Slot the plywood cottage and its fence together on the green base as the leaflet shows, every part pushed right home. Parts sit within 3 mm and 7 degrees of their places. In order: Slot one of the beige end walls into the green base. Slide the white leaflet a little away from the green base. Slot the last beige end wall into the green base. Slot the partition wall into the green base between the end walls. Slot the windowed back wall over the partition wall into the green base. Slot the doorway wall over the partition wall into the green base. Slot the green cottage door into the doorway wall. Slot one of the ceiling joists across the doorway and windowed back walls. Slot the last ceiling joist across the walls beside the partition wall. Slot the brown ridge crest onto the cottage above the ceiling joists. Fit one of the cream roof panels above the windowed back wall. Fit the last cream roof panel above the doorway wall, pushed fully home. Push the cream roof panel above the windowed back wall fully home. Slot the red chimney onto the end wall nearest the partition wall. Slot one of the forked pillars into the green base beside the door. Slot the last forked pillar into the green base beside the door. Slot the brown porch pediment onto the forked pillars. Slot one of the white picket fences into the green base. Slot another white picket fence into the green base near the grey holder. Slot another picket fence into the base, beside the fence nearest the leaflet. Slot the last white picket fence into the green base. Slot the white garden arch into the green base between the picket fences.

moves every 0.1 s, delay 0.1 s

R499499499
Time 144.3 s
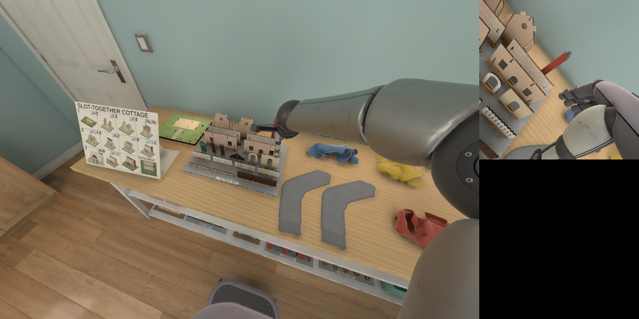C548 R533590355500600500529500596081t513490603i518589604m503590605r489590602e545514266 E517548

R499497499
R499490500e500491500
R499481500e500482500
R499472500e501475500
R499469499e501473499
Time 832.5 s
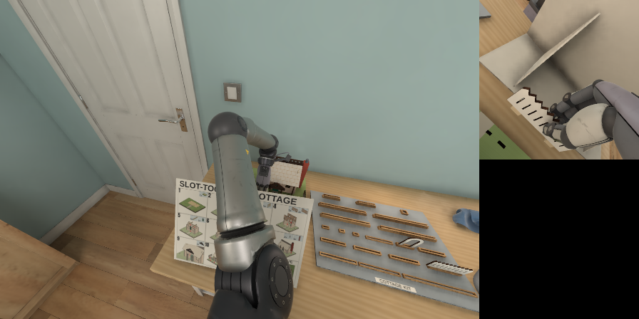C540 R523627356498600495473495404000t512533604i520545605m505545605r492536547e493543331 E425540

R485511514
R491512508
R496509503
hold
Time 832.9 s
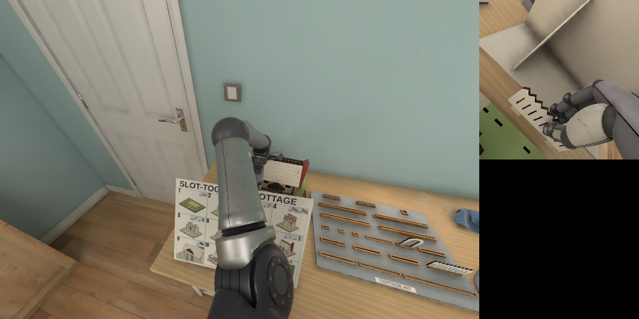C540 R518631360498600493473493404000t512533604i520545605m505545605r492536547e494547333 E425540

hold
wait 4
R500500499500499500500
hold
Rt502513496
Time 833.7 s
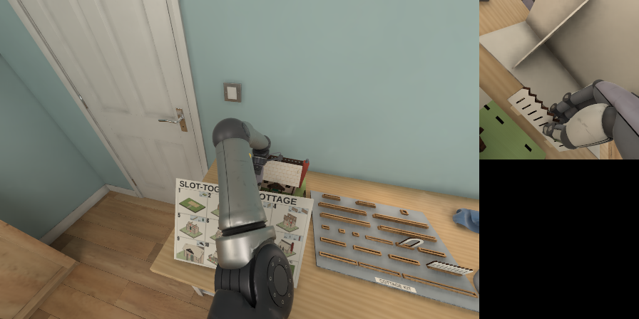C540 R518631361497600494473493404000t512533604i520545605m505545605r492536547e494548333 E425540

R500499499
hold
hold
R498503498500502500500
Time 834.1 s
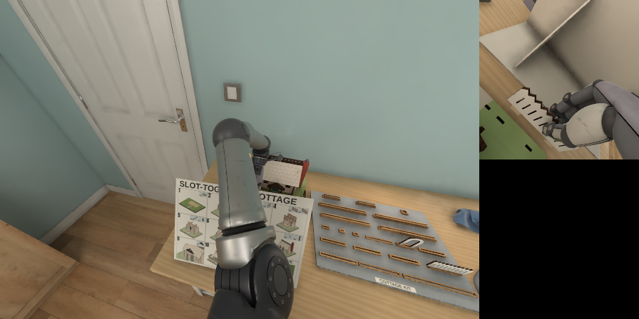C540 R518631361497600494473493404000t512533605i520545605m505545605r492536547e494548333 E425540

R497508498501503499500
R497513498
R498516498
R499516499501501500500e501511504
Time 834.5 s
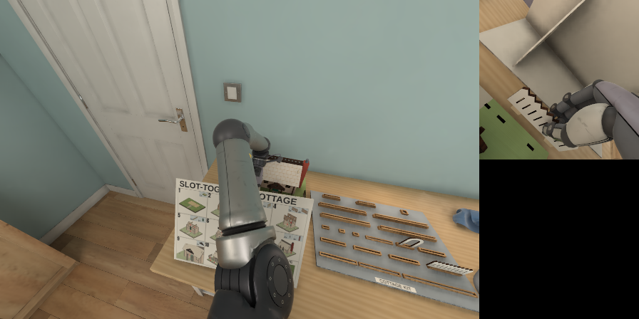C540 R517634360498600494471494404000t512533605i520545605m505545605r492536547e494548333 E425540

R499516499
R499513499
R500510499
R500506499
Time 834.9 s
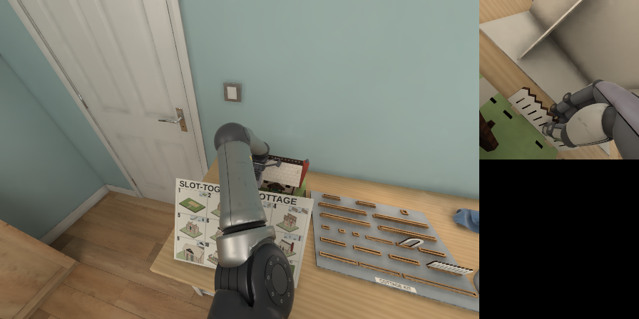C540 R517639360498600495470495405000t512533605i520545605m505545605r492536547e495552335 E425540

hold
hold
hold
hold
R499501499
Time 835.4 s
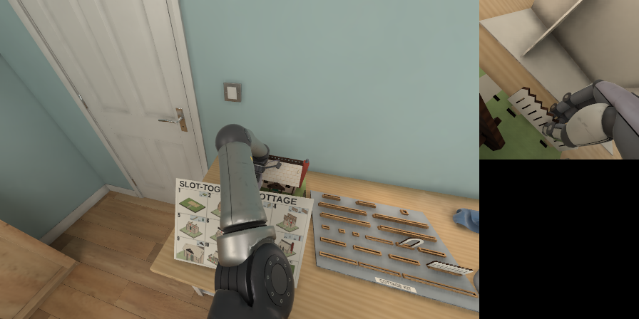C540 R517641360498600495470495405000t512533605i520545605m505545605r492536547e495552335 E425540

R499502500500499499500
R499503500
R499503499
R500503499
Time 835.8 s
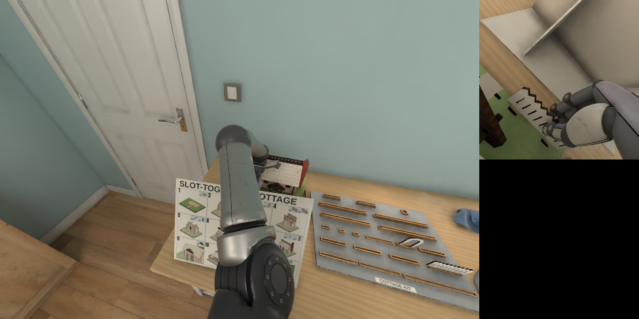C540 R517642360499600495471495404000t512533605i520545605m505545605r492536547e495553335 E425540

R500503499
R500503499
R500503499
R500503499
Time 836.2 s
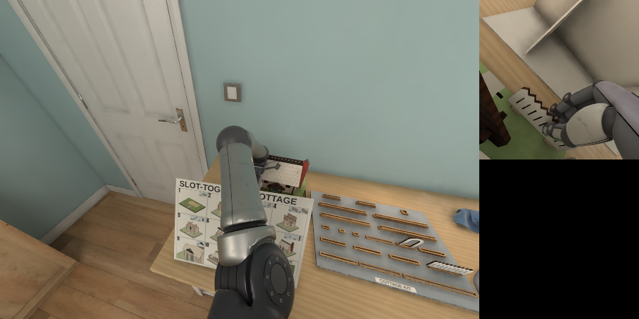C540 R517643360499600495471495404000t512533605i520545605m505545605r492536547e496554335 E425540

R499503499
R499503499
R499504499
R499504499
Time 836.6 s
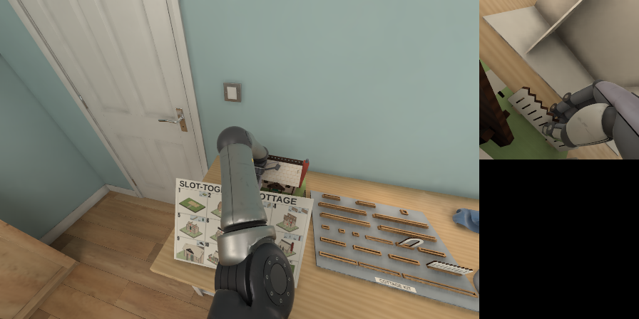C540 R517644360499600495471495404000t512533605i520545605m505545605r492536547e496554336 E425540

R499504499
R499504499
R499505499
R500505499
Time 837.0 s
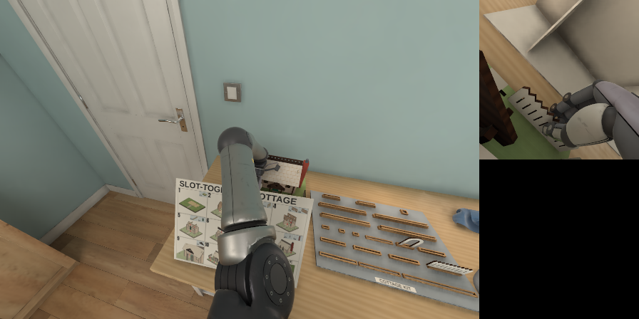C540 R517645360499600495471495404000t512533605i520545605m505545605r492536547e496555336 E425540

R500499499
hold
hold
hold
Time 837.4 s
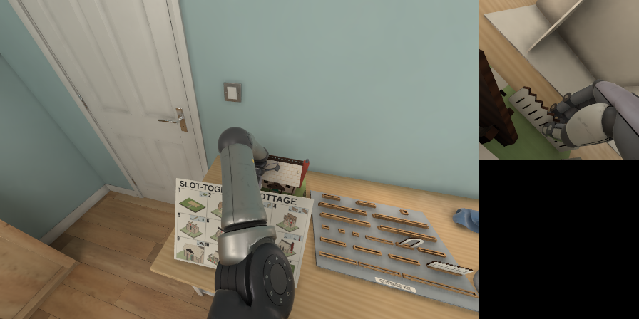C540 R517646360499600495471495404000t512533605i519545605m504545605r492536547e497555336 E425540

hold
hold
R500500499t501514494m500495497
hold
R500501499
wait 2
Rt501510497i499495498m500496499
Rt500503499i500498499m500499499
Rt500499500i500501500m500501500
R499500500t500498500i500502500m500502500
Rt500497500i500504500m500503500
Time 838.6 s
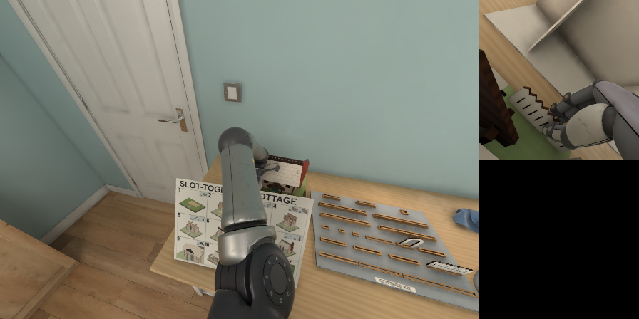C540 R517646360499600495471495404001t512532605i520545605m505546605r492536547e497555336 E425540

Rt500496500i500504500m500504500
R500499499t500493500i500507500m500507500r500499504
Rt501495500i500506500
Rr500500506
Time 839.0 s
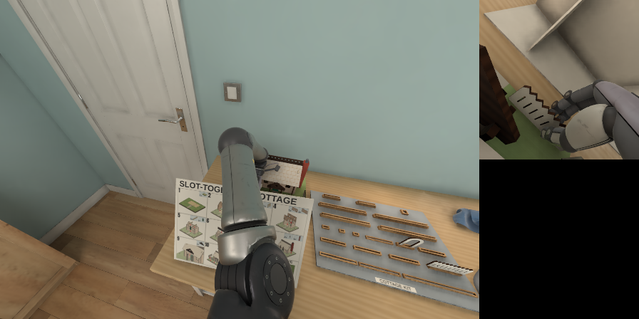C540 R517646360499600495471495404010t512528605i520550605m505550605r492535547e497555336 E425540

Rr500499505
Rt500499500r500499504
hold
Rr500500501
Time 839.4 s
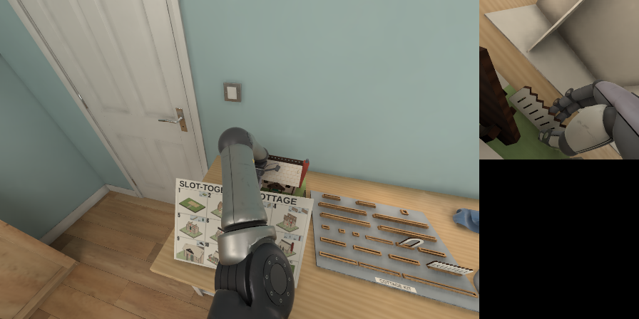C540 R517646360499600495471495404017t513524604i520554605m505554605r492534554e497555336 E425540

Rr500500501
R499498499
R499492499
R499485499
R500477499
R500471498
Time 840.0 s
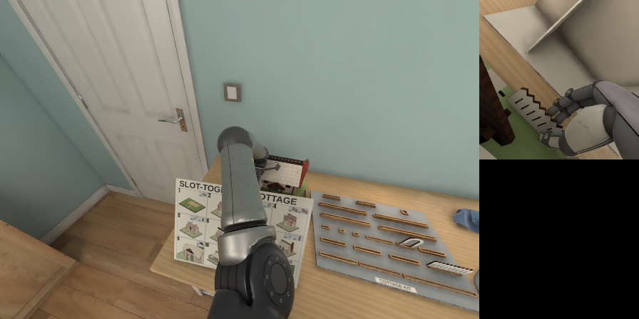C540 R517644360499600495471495404018t512524605i520554605m505554605r492534555e496554335 E425540

R504466496501500502500
R508462493501500503500
R517464487502500505500
R525468481503500506500
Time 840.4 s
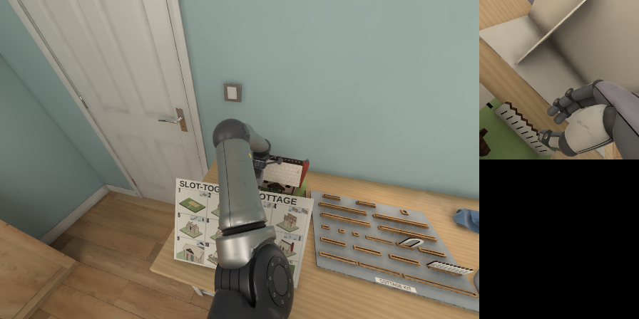C540 R518633360497600496471495404018t512524605i520554605m505554605r492534555e494547333 E425540

R530475477503499506500e505483493
R530481477503499506500
R527487479502499505500
R523492482502500504500
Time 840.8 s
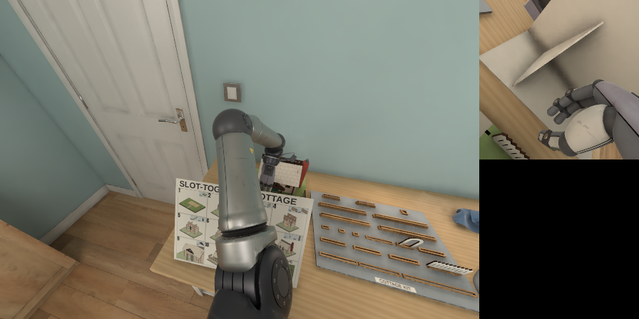C540 R527624353490599499472497404018t512524605i520554605m505554605r492534555e496540330 E425540

R515496488
R507498493
hold
hold
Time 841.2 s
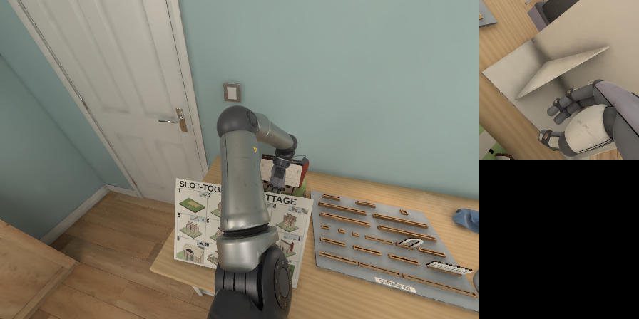C540 R533622349486599501472497404018t512524605i520554605m505554605r492534555e498539329 E425540

hold
hold
hold
B496500500
B488501500
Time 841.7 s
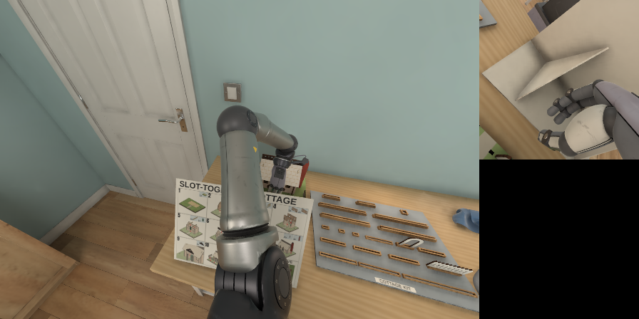C540 R533622348486599501472497404018t512524605i520554605m505554605r492534555e498539329 E425540

B479501500
B471502500
B463503500
B456503501
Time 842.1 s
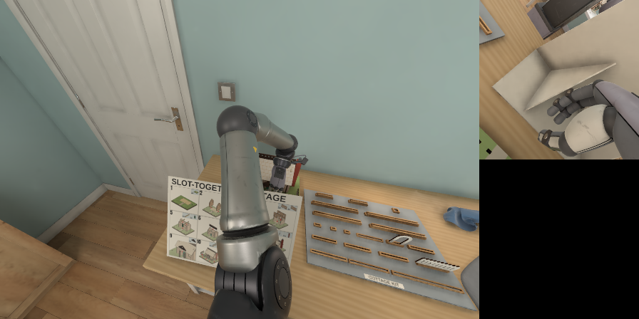C540 R534622348487599501472497404018t512524605i520554605m505554605r492534555e497539330 E425540

B450503501
B445503501
B440504500
B435504500
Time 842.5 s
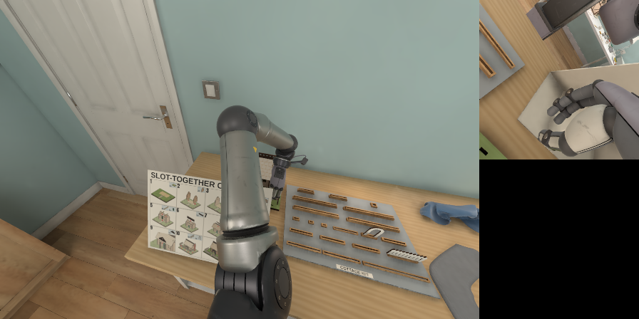C540 R534622348486599501472497404018t512524605i520554605m505554605r492534555e495539330 E425540

B432505500
B431505501
B430505501
B430504501
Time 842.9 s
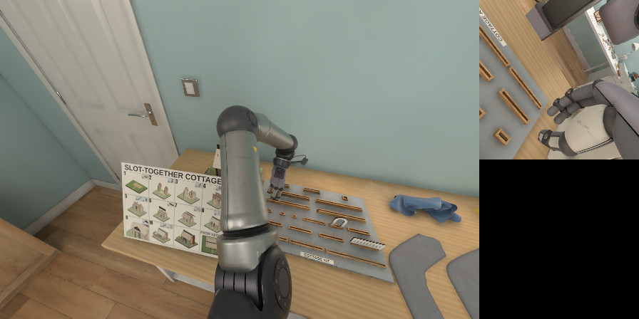C540 R533622349486599501472497404018t512524605i520554605m505554605r492534555e494539331 E425540

B431504500
B433504500
B436504500
B440504501
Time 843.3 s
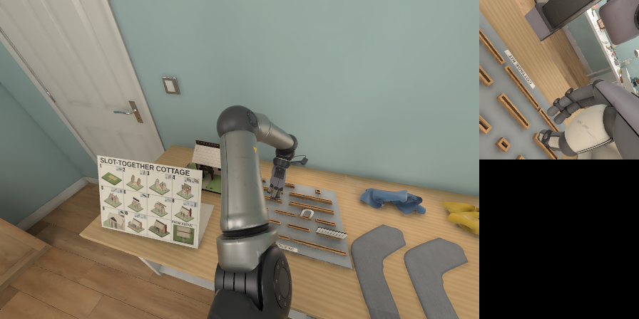C540 R533622349486599501472497404018t512524605i520554605m505554605r492534555e494539331 E425540

B446504501
B452503501
B458503500
B465502500
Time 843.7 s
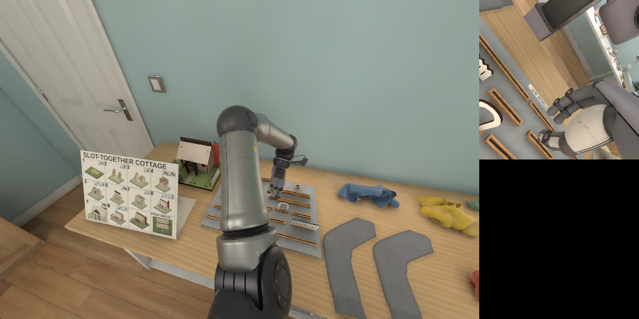C540 R533622349486599501472497404018t512524605i520554605m505554605r492534555e495539330 E425540

B473502500
B482501500
B490501500
hold
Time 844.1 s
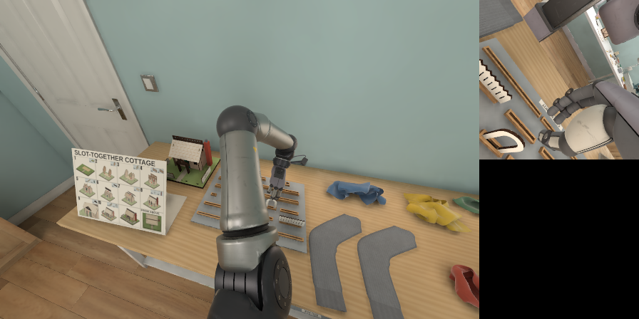C540 R533622349486599501472497404018t512524605i520554605m505554605r492534555e496539330 E425540

hold
hold
hold
hold
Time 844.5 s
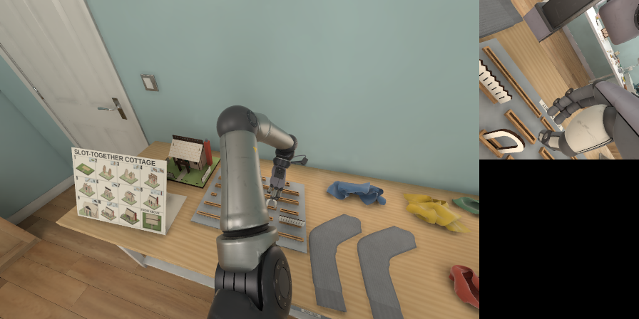C540 R534622349486599501472497404018t512524605i520554605m505554605r492534555e498539329 E425540

R505498495501500501500
R511498491501500502500
R519498485502500503500
R524499482502500504500
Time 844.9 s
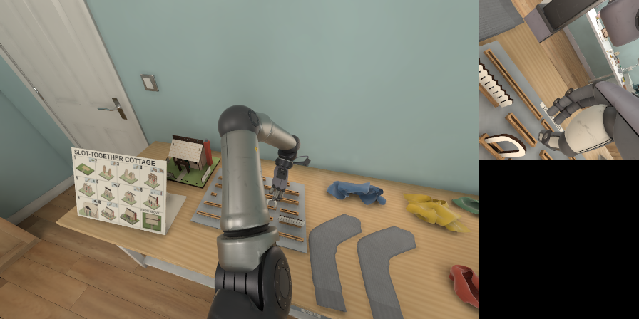C540 R536622347485599502472498404018t512524605i520554605m505554605r492534555e499538329 E425540

R530503478503499506500
R533507476503499506500
R533514476503499506500
R529519478503500506500
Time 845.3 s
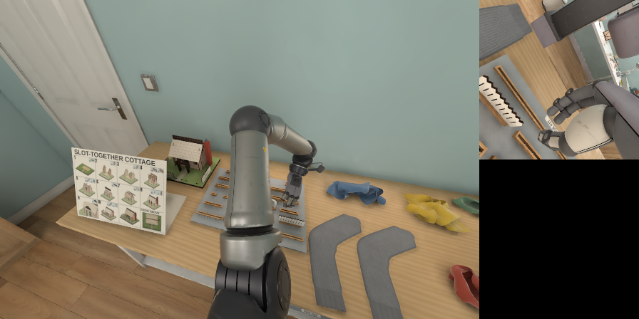C540 R546623340478597505473499404018t512524605i520554605m505554605r492534555e505539330 E425540

R522524483502500505500
R514526489502500504500e517521508
R507524494
R503519496
